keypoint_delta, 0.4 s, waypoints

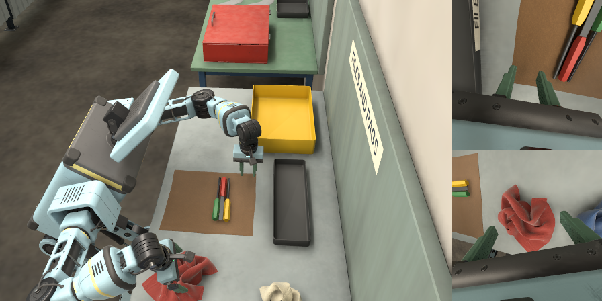R -161 1118 762, 30 89 33, 18 29 -94, 110. L 57 1200 1255, -1 100 0, -100 -1 9, 36. Base. Camera 1276, -2 65 76, 100 3 0

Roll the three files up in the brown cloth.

R524519504463473526550478562 L500500500500501500500501500 B500500500
